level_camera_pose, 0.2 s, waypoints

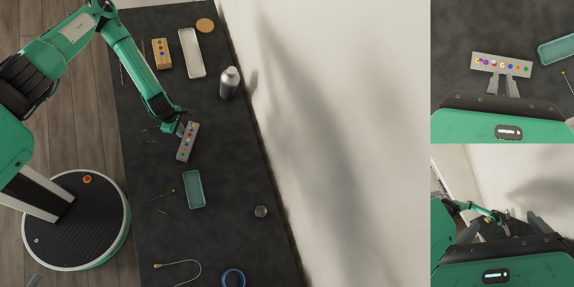R -226 686 -43, 43 7 90, 90 1 -43, 110. L -27 1195 533, 37 92 -11, -29 0 -96, 16. Camera 2152, 9 92 38, 100 -10 0
R443672239543507590590501457110 L493799383537592489471500404016

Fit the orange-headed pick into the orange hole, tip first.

R444672239543507590590501457110 L494799383537592489471500404016
